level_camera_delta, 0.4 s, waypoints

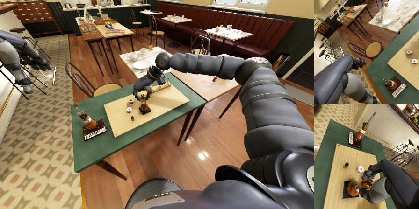R -75 398 408, 0 100 1, -100 0 -5, 21, tips 15 28 124, 24 64 125, 7 64 125, -10 41 57, -22 41 52. L -332 163 255, 0 100 0, 30 0 -95, 96, tips 15 12 123, 21 -106 124, 4 -106 125, -13 -107 122, -28 -104 102. Base. Camera 1336, 0 74 67, 100 0 0

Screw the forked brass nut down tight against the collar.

R499499500500568501486t502510498i499494499m499496499r500502499l500500500 L500500500 B500500500
